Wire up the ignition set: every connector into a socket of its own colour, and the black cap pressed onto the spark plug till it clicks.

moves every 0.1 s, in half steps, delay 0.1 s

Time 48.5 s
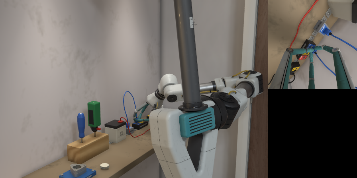C512 R503635670448575541433435536005t500499693i511507697m487503698e628575614

Rt500500499i499500500m500499500
R498502496t500499500i500501500m499500500
Rt500498500i501501500m499501500
Rt500497501m499501500
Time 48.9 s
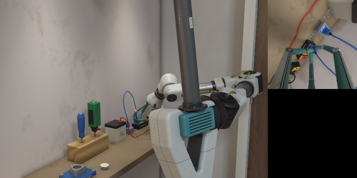C512 R503635670449576540433435536009t500498693i513509697m484503698e628575614

R498496498i501500500
R496492500496500494500
R492486503487502485500e466466520
R488478505478502476500e444448528
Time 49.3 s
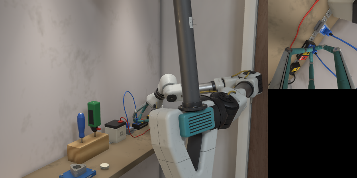C512 R503635670450577539432437537012t500496693i514508697m484504698e626573616

R486474503474502470500e423436532
R486472503472502468500e415434532
R486474503472502468500i499500500e410436529
R488474503472504468500i498499500
